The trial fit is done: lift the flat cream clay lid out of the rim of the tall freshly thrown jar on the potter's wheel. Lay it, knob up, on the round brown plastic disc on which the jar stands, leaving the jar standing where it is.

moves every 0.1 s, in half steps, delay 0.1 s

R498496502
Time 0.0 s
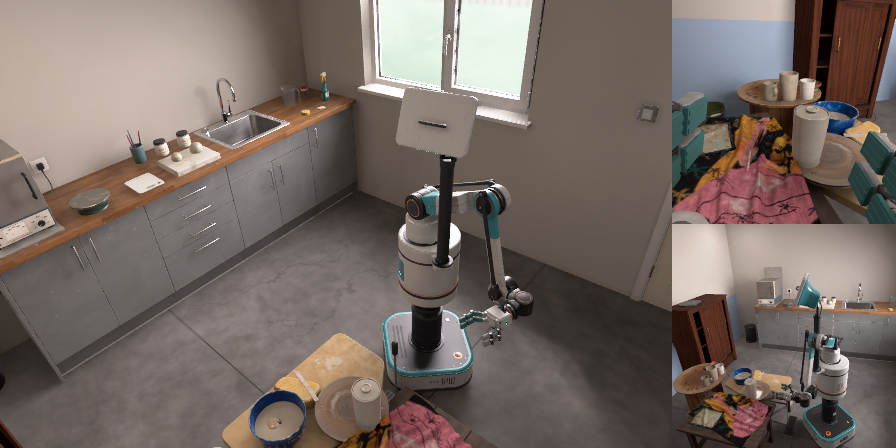C535 R595847559411507456458521588120e623749630

R507478505
R522450506500498500500
R537418513498496498500
R547392520498494498500
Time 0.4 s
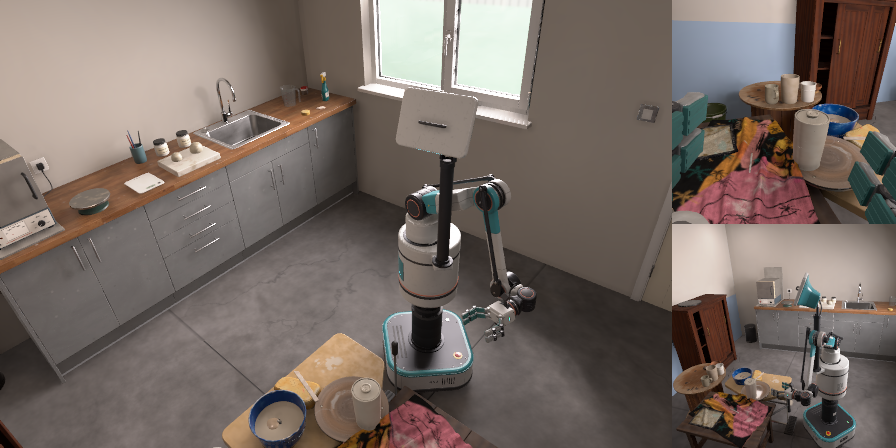C535 R600837560411507454457521588120e623741636

R550374525498494500500
R547366532496494501500
R541362535496492501500
R535360536496492501500
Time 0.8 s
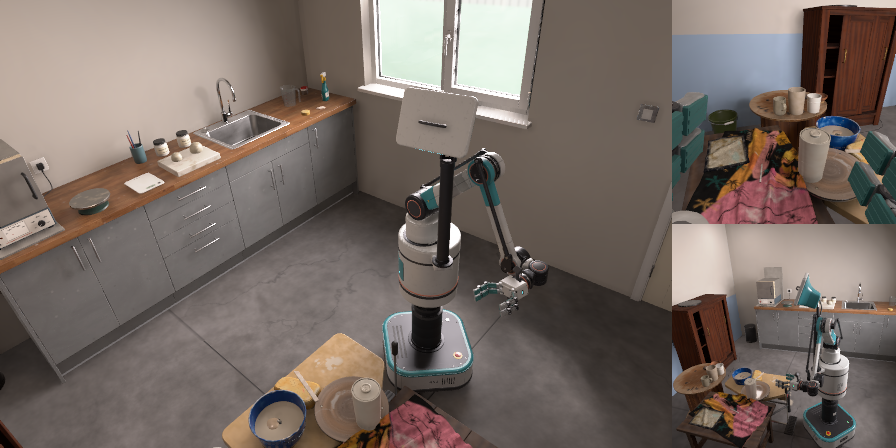C535 R611808567414507450453523585120e618719654

R527360536498494500500
R519356535498496502500
R508354531496496503500
R503352524496496503500
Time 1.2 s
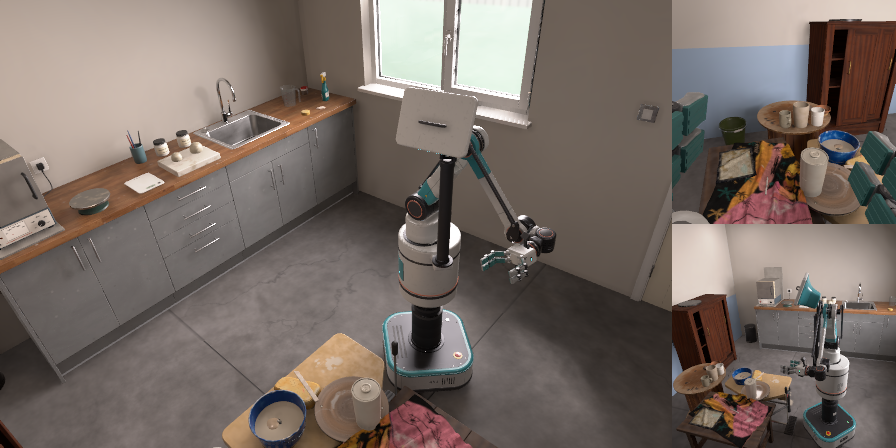C535 R615778574416508447450524583120e605703674

R496352519498496502500
R490352514498496502500
R488352511496494503500
R487350507497494505500
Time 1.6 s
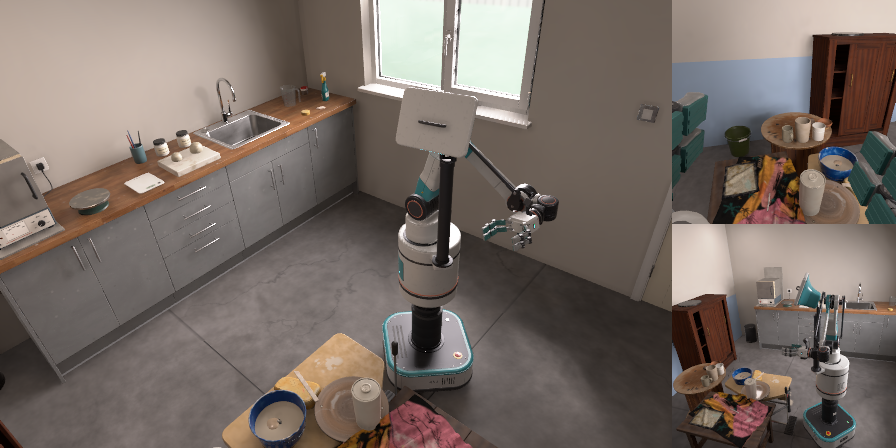C535 R614746577417508444447524582120e590694691

R487348505497494505500
R488350502495492505500
R490350502495488505500
R492350502495486505500
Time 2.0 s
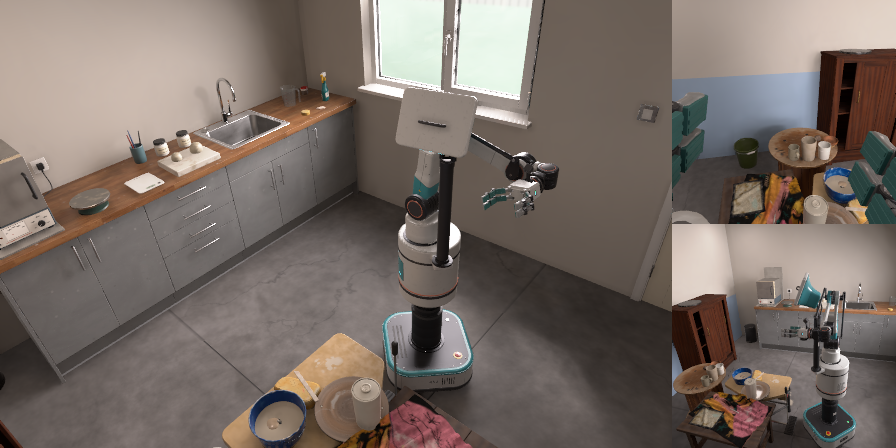C535 R612714577421505439442524578120e579692702

R494350501495486505500
R498350502493484507500
R503348504493482507500
R501348506493480507500
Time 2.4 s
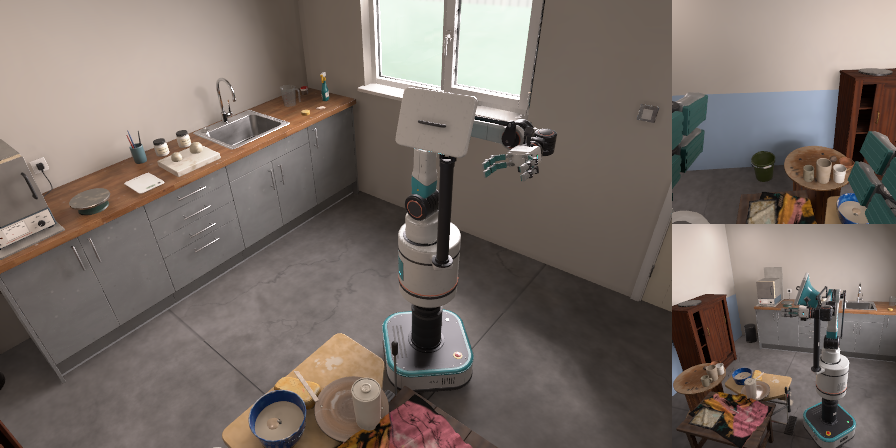C535 R612681578428502431433525570120e573691708

R497350507493478507500
R490352510495476505500
R474354515495476505500
R455358519495476505500
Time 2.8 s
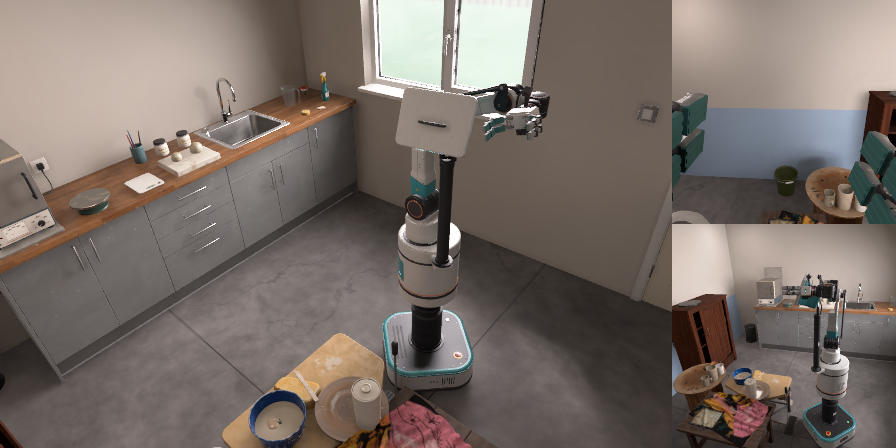C535 R610650579441498420422524557120e569692712

R427376520498480502500
R398402522502486500500
R376432524504492497500
R363460528507498493500
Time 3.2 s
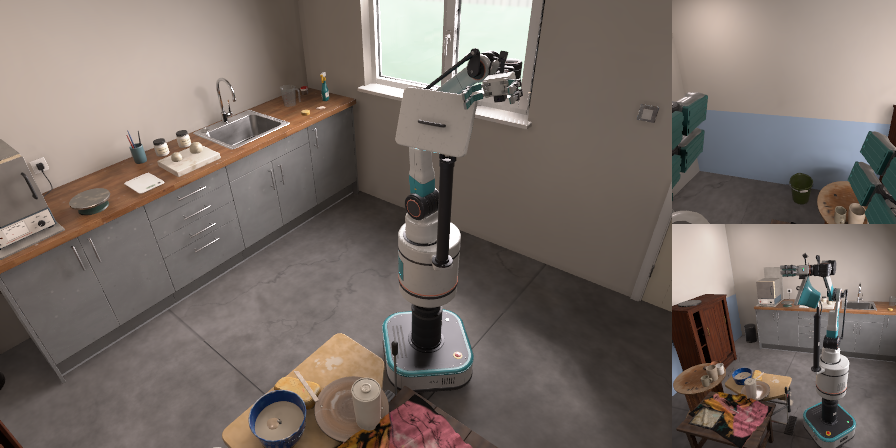C535 R589629583450501413416524549120e566692718

R356484536510506490500
R357502540512512488500
R359516541511514486500
R362526543513518485500
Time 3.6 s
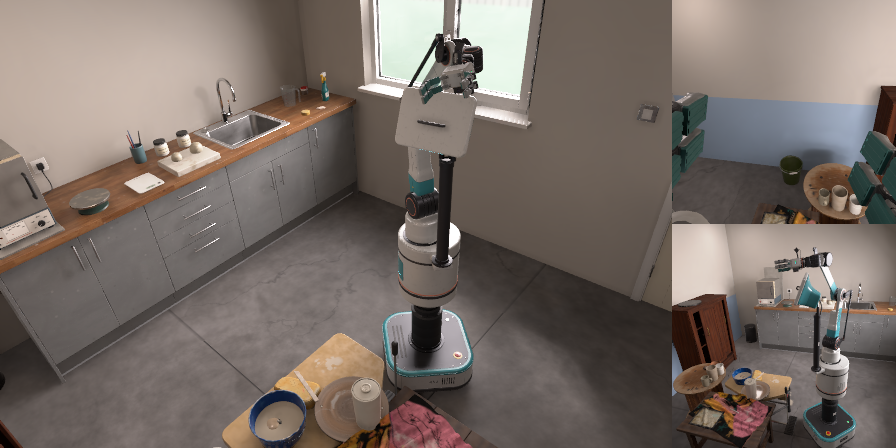C535 R558629591446513417421527556120e567693727

R364534546515522483500
R367542548517524482500
R367546552515526483500
R370548556515526483500
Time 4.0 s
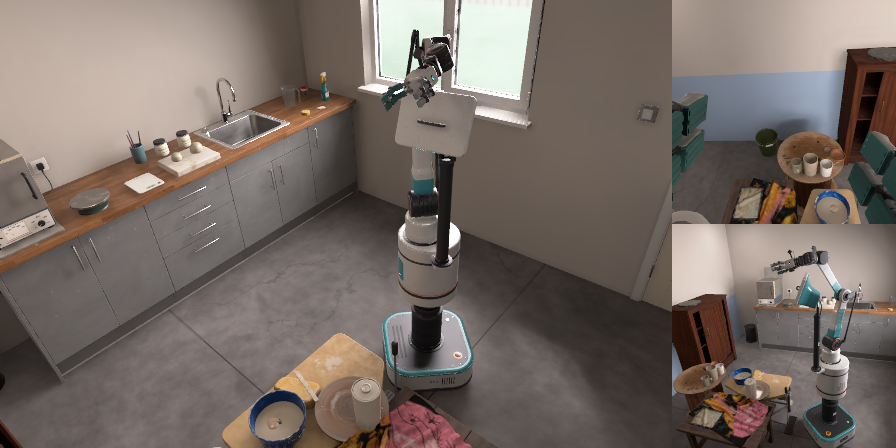C535 R528638601436530429435529570120e574694731

R372548557515526483500
R373550559513526483500
R376552563513526485500
R376554567511526486500
